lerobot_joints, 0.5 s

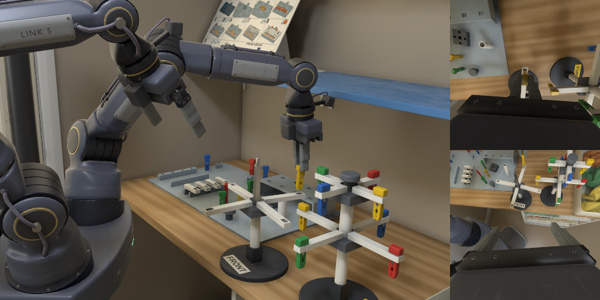R joints -26 -22 2 114 -5 66 -22, 308 -135 405, 38 41 -83, 73 -68 0, 110. L joints -47 60 -73 68 33 76 15, 583 142 244, 9 8 -99, 45 -89 -3, 13. Torso joints 584. Base. Camera 405 -973 597, -1 96 -28, 100 1 2
{"right_j1.pos": -26.0, "right_j2.pos": -22.4, "right_j3.pos": 1.8, "right_j4.pos": 113.8, "right_j5.pos": -5.1, "right_j6.pos": 66.3, "right_j7.pos": -21.9, "right_grip.pos": 100, "left_j1.pos": -47.3, "left_j2.pos": 60.0, "left_j3.pos": -72.6, "left_j4.pos": 67.6, "left_j5.pos": 33.1, "left_j6.pos": 76.1, "left_j7.pos": 14.7, "left_grip.pos": 12, "t1.pos": 584.0, "forward.pos": 0.0, "left.pos": 0.0, "turn_left.pos": 0.0}

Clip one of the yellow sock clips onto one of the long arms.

{"right_j1.pos": -26.0, "right_j2.pos": -22.4, "right_j3.pos": 1.8, "right_j4.pos": 113.8, "right_j5.pos": -5.1, "right_j6.pos": 66.3, "right_j7.pos": -21.9, "right_grip.pos": 100, "left_j1.pos": -47.0, "left_j2.pos": 60.6, "left_j3.pos": -71.9, "left_j4.pos": 68.8, "left_j5.pos": 33.4, "left_j6.pos": 74.3, "left_j7.pos": 14.3, "left_grip.pos": 6, "t1.pos": 584.0, "forward.pos": 0.1, "left.pos": -0.1, "turn_left.pos": 0.0}
